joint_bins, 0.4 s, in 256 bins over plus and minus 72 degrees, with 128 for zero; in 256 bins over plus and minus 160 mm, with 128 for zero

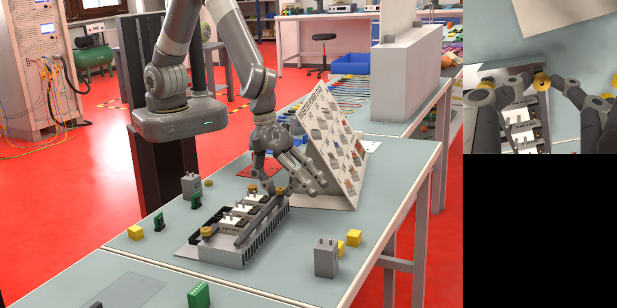R joints -18 29 -9 112 5 37 -41, 592 113 79, 14 8 -99, 85 49 16, 25, tips 0 -24 175, 30 114 165, 0 24 178, -30 114 165. Torso joints 723. Base. Camera 1642 -448 606, -87 36 -34, 41 91 -8

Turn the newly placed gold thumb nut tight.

123 128 124 129 128 127 137 10 128 137 125 128 116 136 128 116 123 128 116 136 128 128 128 128
